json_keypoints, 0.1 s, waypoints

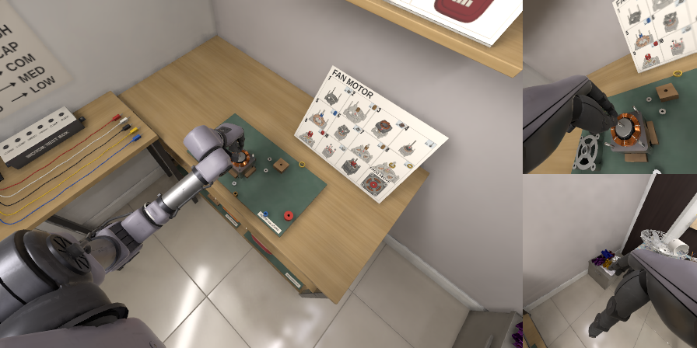R 402 -362 246, 31 13 -94, 38 -92 0, 96, tips 15 -12 123, 26 105 124, 5 106 125, -16 106 122, -40 102 103. L 481 408 136, 11 -3 -99, -94 -34 -9, 0, tips 15 -41 124, 21 -50 124, 5 -55 125, -12 -43 56, -28 -41 50. Base. Head 43 63. Camera 206 43 833, 33 31 -89, 68 -73 0
{"right": {"points": [365.0, -378.1, 359.3, 380.0, -308.6, 246.6, 424.7, -415.7, 246.2], "thumb": [15.0, -12.0, 123.1], "index": [25.9, 105.4, 124.4], "middle": [5.0, 106.2, 125.3], "ring": [-16.1, 106.2, 121.7], "little": [-39.7, 102.0, 103.2]}, "left": {"points": [467.5, 411.3, 255.0, 471.2, 404.7, 134.8, 489.9, 411.5, 136.7], "thumb": [15.1, -41.0, 124.1], "index": [20.7, -50.3, 124.1], "middle": [5.0, -54.6, 124.7], "ring": [-11.8, -42.7, 56.0], "little": [-27.8, -40.6, 50.5]}, "base": [0.0, 0.0, 0.000], "head": [0.754, 1.101]}

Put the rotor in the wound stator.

{"right": {"points": [365.9, -378.7, 360.3, 380.4, -308.5, 247.9, 425.0, -415.6, 246.6]}, "left": {"points": [467.5, 411.4, 251.9, 471.2, 404.7, 131.8, 489.9, 411.5, 133.6], "thumb": [17.3, -53.7, 119.3], "index": [19.9, -44.3, 121.5], "middle": [5.0, -43.7, 118.0], "ring": [-11.7, -42.8, 56.0], "little": [-27.5, -40.2, 50.9]}, "base": [0.5, -0.1, 0.001], "head": [0.750, 1.101]}
